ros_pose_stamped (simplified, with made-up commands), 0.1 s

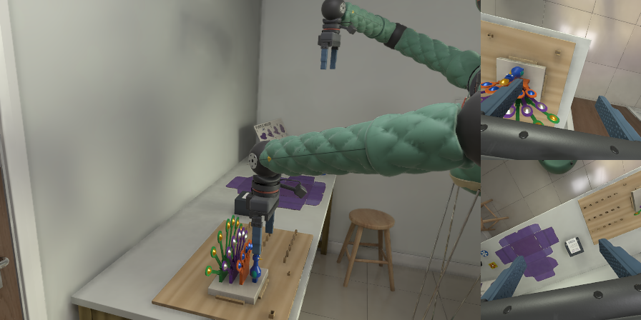R 633 -107 664, 0 0 -100, 0 100 0, 110. L 556 581 247, 0 0 -100, -19 98 0, 110. Camera 198 1366 688, 46 -84 -26, -87 -49 3
right_pose: {position: {x: 0.6328, y: -0.1074, z: 0.6635}, orientation: {x: 0.000, y: -1.000, z: 0.001, w: 0.001}}
right_gripper: {position: 0.1100}
left_pose: {position: {x: 0.5564, y: 0.5812, z: 0.2474}, orientation: {x: 0.093, y: -0.996, z: -0.001, w: 0.002}}
left_gripper: {position: 0.1100}

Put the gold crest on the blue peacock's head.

finished: true
